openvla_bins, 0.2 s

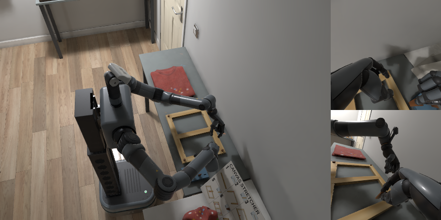R 261 246 1645, -14 24 96, 51 -81 28, 0, tips 16 40 123, 24 54 125, 6 44 66, -13 41 59. L 320 158 1699, -28 96 8, -91 -24 -32, 18, tips 17 -22 124, 26 -70 125, 6 -44 75, -13 -40 67. Base. Camera 1575, 2 -61 -79

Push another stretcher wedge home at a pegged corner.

151 104 145 146 133 145 0 128 128 128 128 128 128 128 128 128 128 128 128 128 128 128 128 128 128 49 128 128 128 128 128 128 128 128 128 128 128 128 128 128 128
